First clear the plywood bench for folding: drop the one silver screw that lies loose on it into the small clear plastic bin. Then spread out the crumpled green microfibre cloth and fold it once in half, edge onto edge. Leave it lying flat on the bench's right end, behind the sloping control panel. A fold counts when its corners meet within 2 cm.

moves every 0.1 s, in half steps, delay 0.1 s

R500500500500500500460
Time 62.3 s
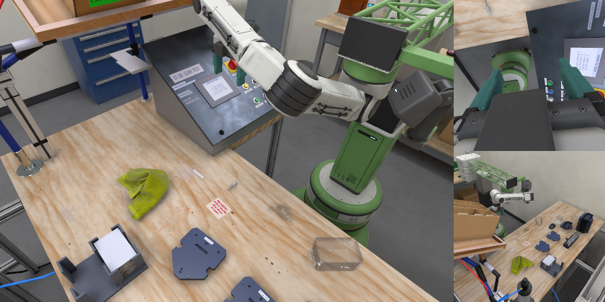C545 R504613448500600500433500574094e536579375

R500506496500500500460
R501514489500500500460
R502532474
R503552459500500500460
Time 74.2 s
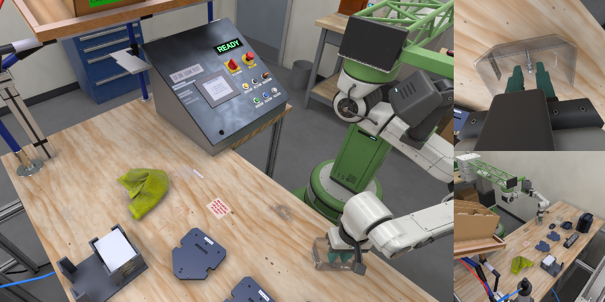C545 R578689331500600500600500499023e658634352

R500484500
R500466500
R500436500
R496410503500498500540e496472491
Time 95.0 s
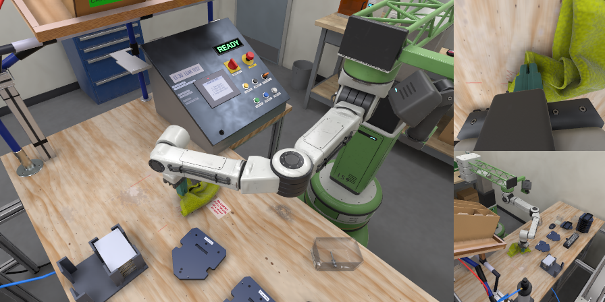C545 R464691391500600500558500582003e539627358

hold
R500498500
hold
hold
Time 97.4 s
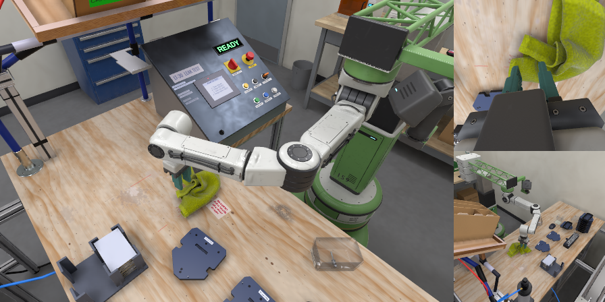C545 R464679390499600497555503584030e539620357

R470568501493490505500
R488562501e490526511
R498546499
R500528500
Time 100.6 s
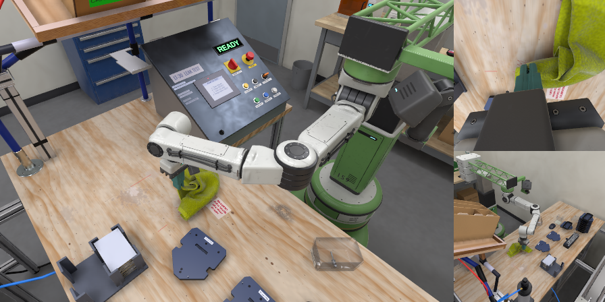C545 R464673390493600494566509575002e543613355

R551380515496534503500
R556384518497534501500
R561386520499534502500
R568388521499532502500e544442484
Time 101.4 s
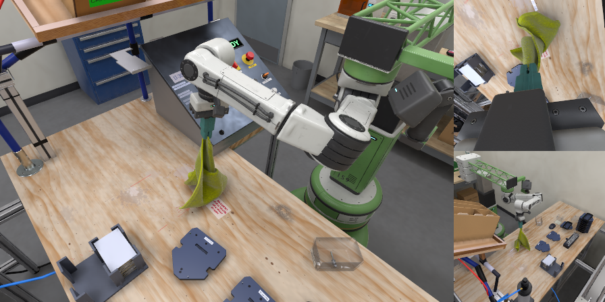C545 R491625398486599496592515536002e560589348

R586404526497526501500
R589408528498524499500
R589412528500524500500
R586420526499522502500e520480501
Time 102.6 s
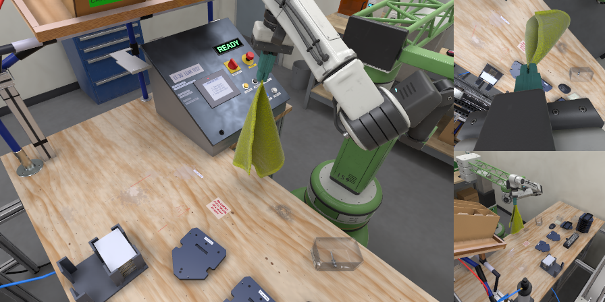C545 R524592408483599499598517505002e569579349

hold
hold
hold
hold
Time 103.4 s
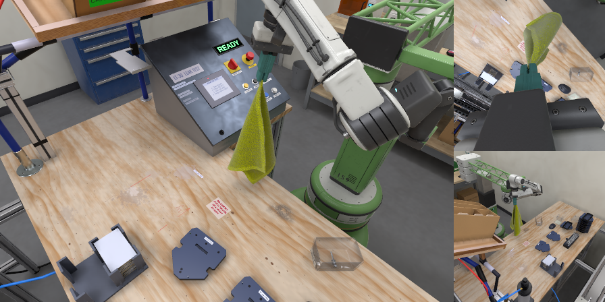C545 R524592408483599499598517505002e569579349

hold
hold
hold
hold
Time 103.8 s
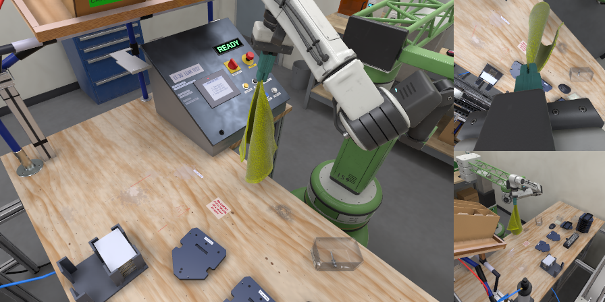C545 R524592408483599499598517505002e569579349

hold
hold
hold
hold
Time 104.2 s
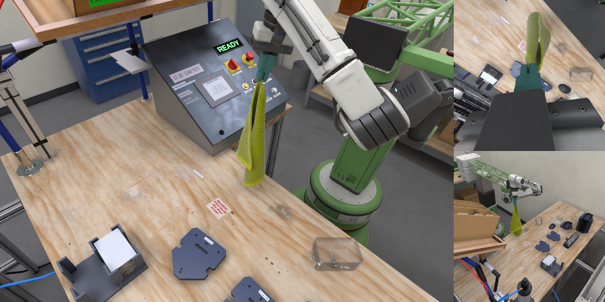C545 R524592408483599499598517505002e569579349

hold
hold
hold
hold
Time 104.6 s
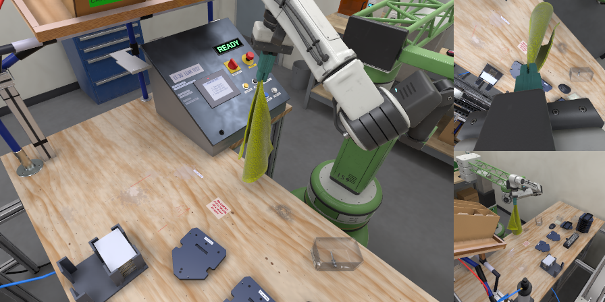C545 R524592408483599499598517505002e569579349

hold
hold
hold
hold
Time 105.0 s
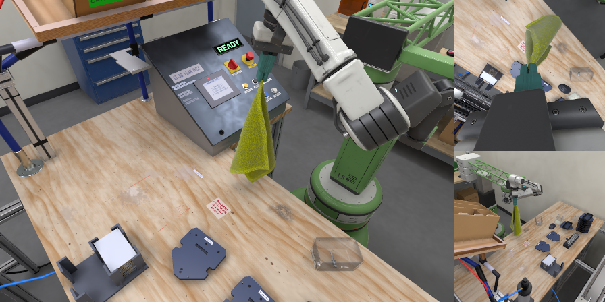C545 R524592408483599499598517505002e569579349

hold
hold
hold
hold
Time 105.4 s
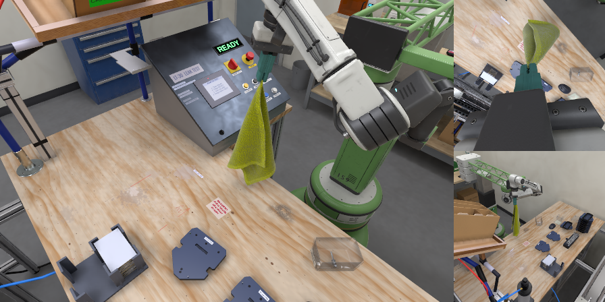C545 R524592408483599499598517505002e569579349

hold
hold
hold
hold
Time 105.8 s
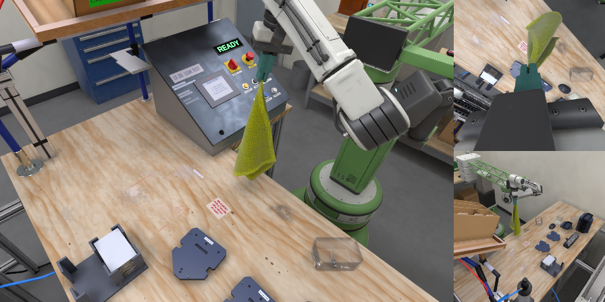C545 R524592408483599499598517505002e569579349

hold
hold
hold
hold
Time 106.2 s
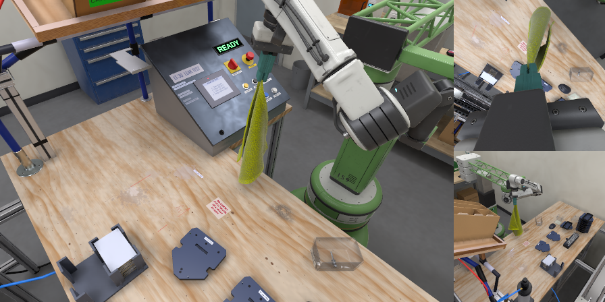C545 R524592408483599499598517505002e569579349

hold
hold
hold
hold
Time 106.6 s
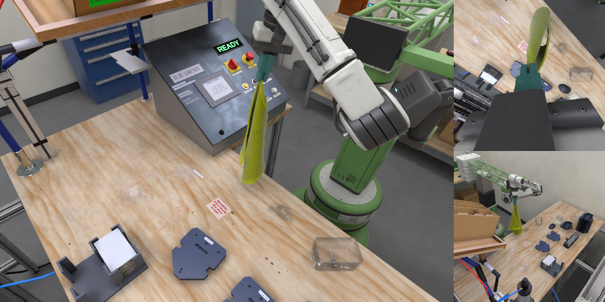C545 R524592408483599499598517505002e569579349

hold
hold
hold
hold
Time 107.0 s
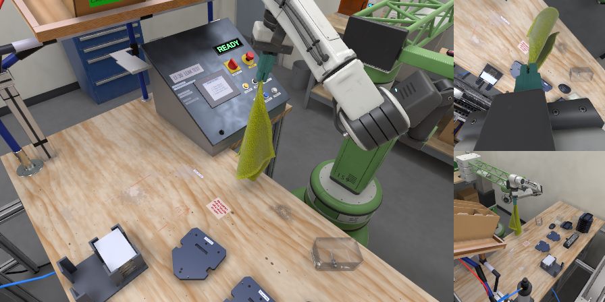C545 R524592408483599499598517505002e569579349

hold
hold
R489506499
R473516500499502502500e500500500
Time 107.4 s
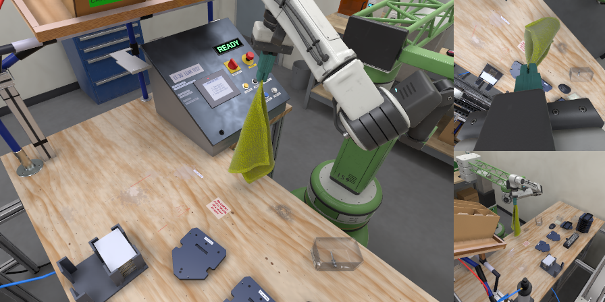C545 R524592408483599499598517505002e569579349

R447534498e499496502
R424548495499500502500e485506503
R406562494501500503500e463524506
R399572495500500504500
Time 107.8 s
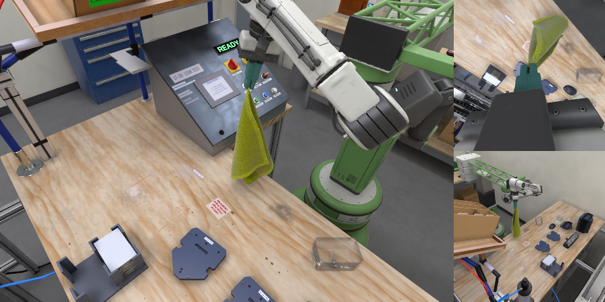C545 R511600407483598499598517505002e565581350

R401578496499500506500
R404582498498500508500
R409584498498500508500e458546508
R411586497499500506500e460546508
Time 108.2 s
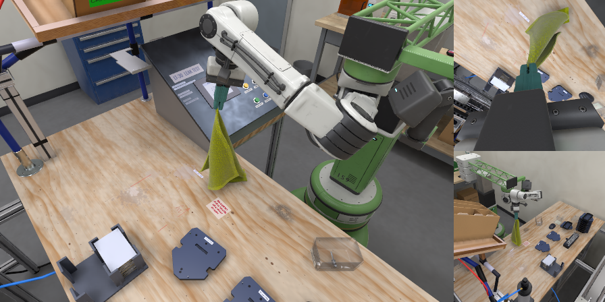C545 R493614406480598498598520505002e557588351

R412584495499500506500e458548512
R411586497499502506500e460550513
R413586498500500509500e460548517
R413586498500500509500
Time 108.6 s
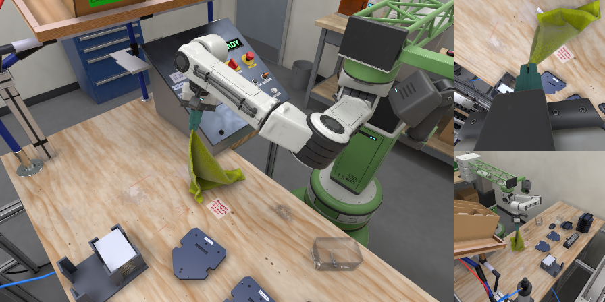C545 R474633405476597498597524504002e548598354

R413586498498500508500
R412586500499500506500
R412586500499500506500
R411586497499500506500
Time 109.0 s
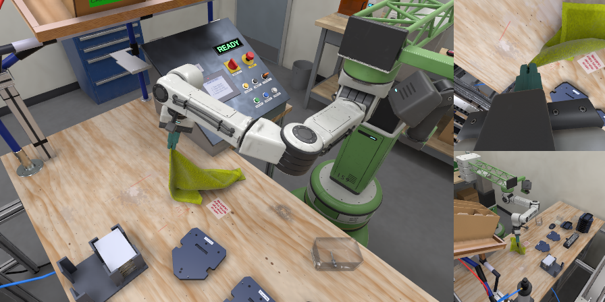C545 R456651405472596497596528504002e538608359

R411586497498500508500
R413584498500500509500
R422574498500500509500
R431564498
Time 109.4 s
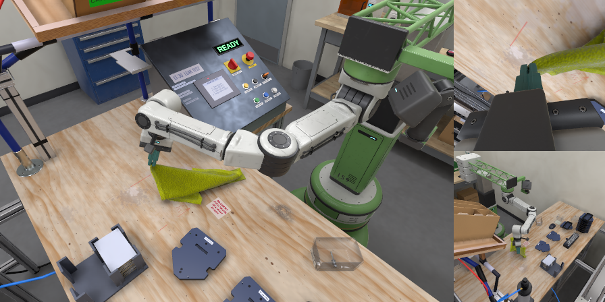C545 R436671404468595496595532504002e528622371

R435556500499500506500
R435554500
R437552499500500504500
R440548498499500506500
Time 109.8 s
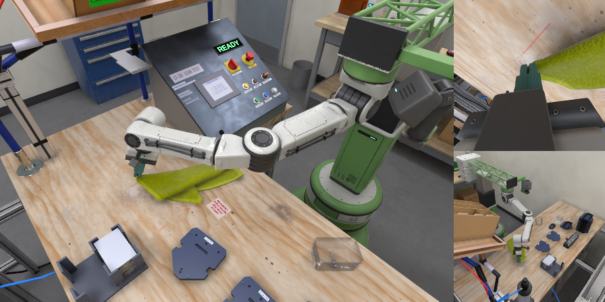C545 R422683403465594496594535504002e520628383

R451538499
R466524500498500504526
R484512501
hold
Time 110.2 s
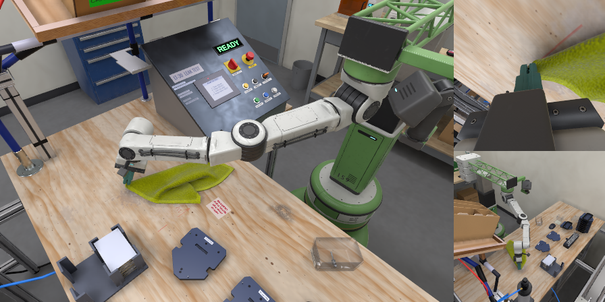C545 R413690403463593495593537503003e516630393

hold
hold
R499500502
R499498502
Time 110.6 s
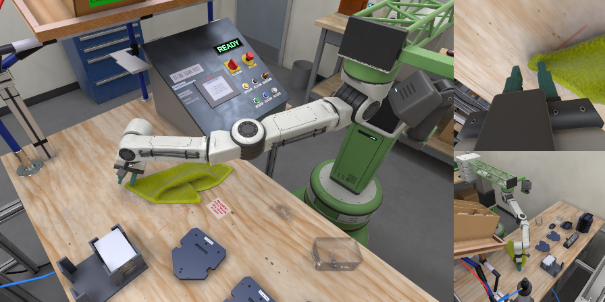C545 R413691403463593495593538503028e516630393

R499486502
R501468498
R509442496
R522420491501500498500e511460461
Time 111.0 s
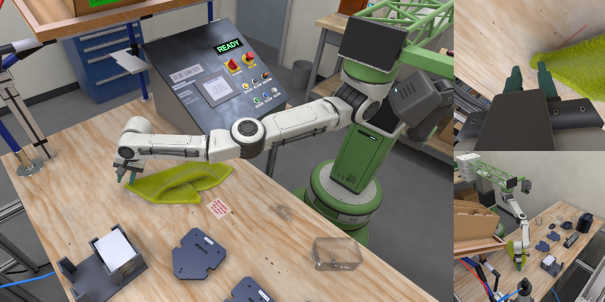C545 R413688403463593495593538503028e516629393

R549410480504500488500e520450447
R577416468502500479500e528452440
R594424461502500474500e530456437
R600428459503500472500e538458439
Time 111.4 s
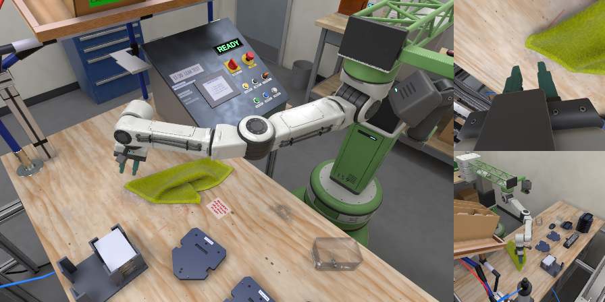C545 R422671399469595496595531504028e520620382

R603430457505500473500
R602430458505500473500
R594438461504502475500
R580444467502502479500
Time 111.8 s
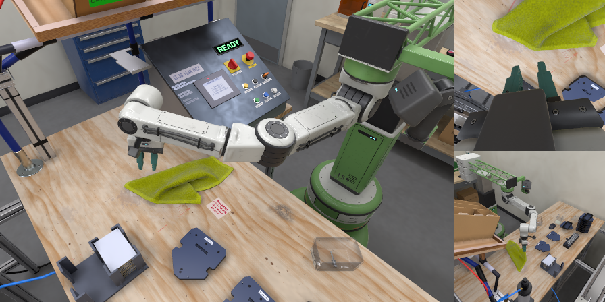C545 R446654389489599499599511504028e531611367

R558460476502500483500
R537474485501500489500
R519490494501500494500
hold
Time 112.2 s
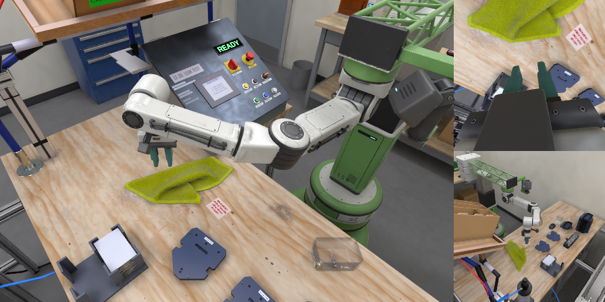C545 R457647385499600500600501504028e534608363

hold
hold
R508506506500500500497e508496493
R520514515
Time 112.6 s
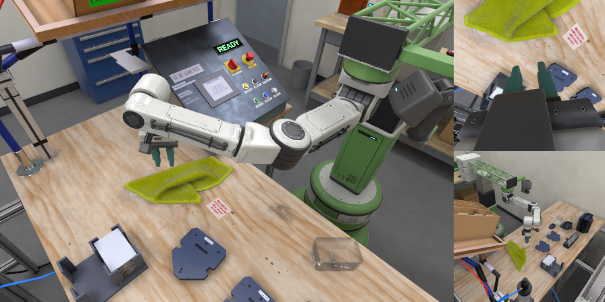C545 R457647385500600500600500504028e535608363

R539526529499496502500
R554540544
R569552554501496503500
R579558561501494503500e540542462
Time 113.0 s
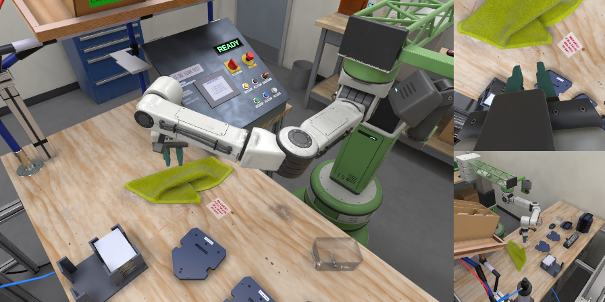C545 R466654392498600499600502506025e541614356

R584562564501494503500e534542468
R586564565501494503500e531544475
R584562564500494504500e525542482
R586564565499494502500e517542489
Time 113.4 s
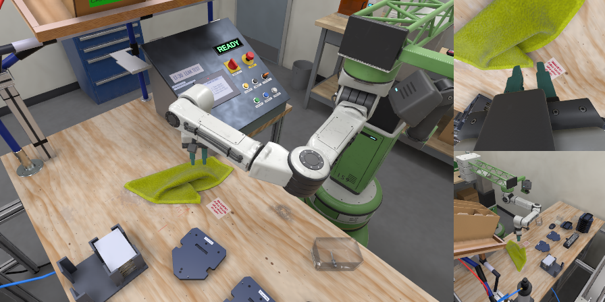C545 R483667405495600499599505510025e547623351

R583560565501494503500e512542495
R582562565501494503500e507546499
R574566556501494503500e505544503
R563572548499496502500
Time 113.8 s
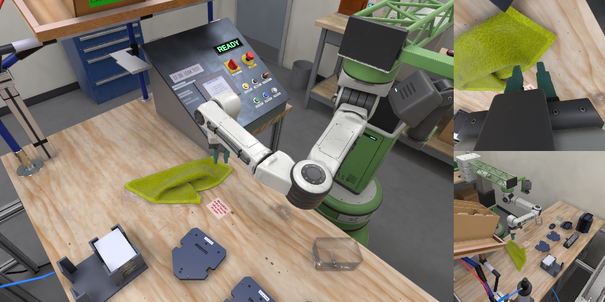C545 R499678417493600499599508514025e549629350

R539566529500498500500
R516558513
R504542502
R500526500
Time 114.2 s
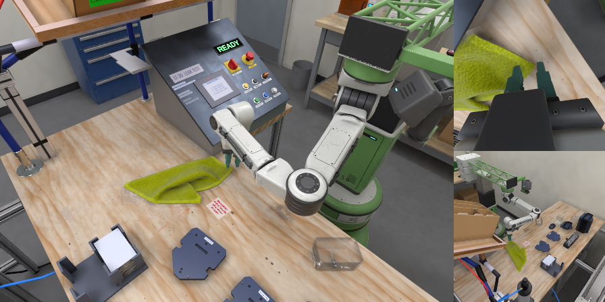C545 R508692424492600498598508516025e550638351

R498512499
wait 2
R500500500500500500475
hold
R498502499
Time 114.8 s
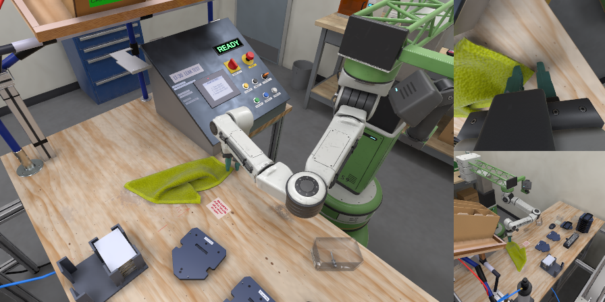C545 R508696424492600499598508516025e550640351

hold
hold
hold
hold
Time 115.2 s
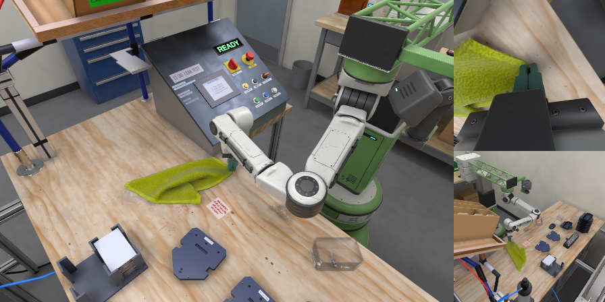C545 R507696424492600499598509516003e550640351

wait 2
R497502501
R492502498
R488502498
R488502498
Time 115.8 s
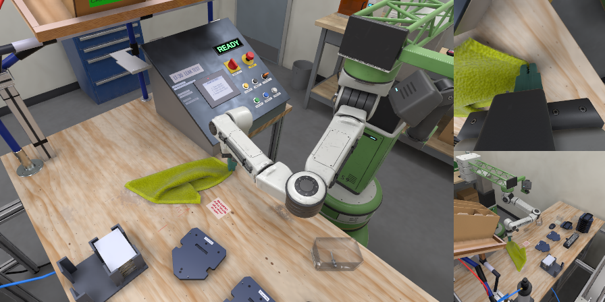C545 R506696423492600499598508516003e550640352

hold
R496502500
hold
hold
hold
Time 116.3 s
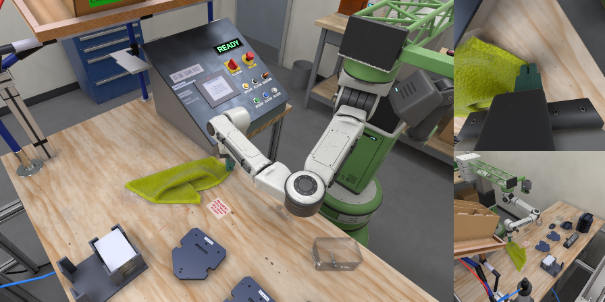C545 R505696423492600499598508516003e550640352

R496488498
R495472497
R490442493499504502500
R488414489e493444492
